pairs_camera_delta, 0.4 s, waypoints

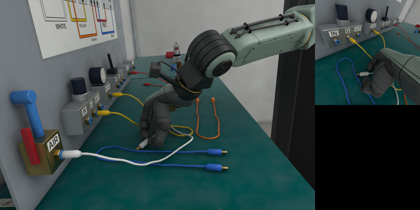R -23 93 553, -27 95 13, -35 -22 91, 13, tips 23 34 129, 23 79 131, 8 52 90, -13 48 80. Base. Camera 280, -8 -94 -34

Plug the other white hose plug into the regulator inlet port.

position x=-4 y=+11 z=+2 rotation rx=+0.3 ry=-1.3 rz=+0.2 grip=-9 thumb thumb_x=+1 thumb_y=+8 thumb_z=-3 index index_x=+1 index_y=-8 index_z=-3 middle middle_x=+0 middle_y=+0 middle_z=-3 ring ring_x=+0 ring_y=+0 ring_z=-3 | base forward=+0 left=+0 turn_left=+0.0
